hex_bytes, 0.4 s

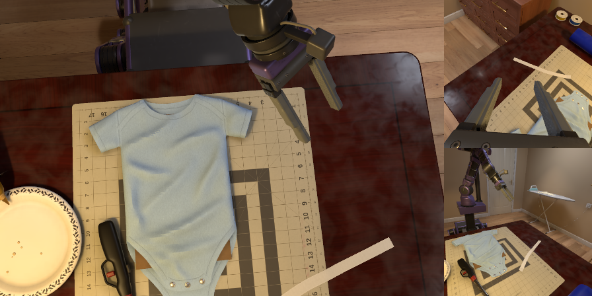R 140 674 193, 49 73 -48, -70 0 -71, 57. Camera 1736, 0 98 22, 100 0 0

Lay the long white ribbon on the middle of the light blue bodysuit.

83D7C5CC092881D705533
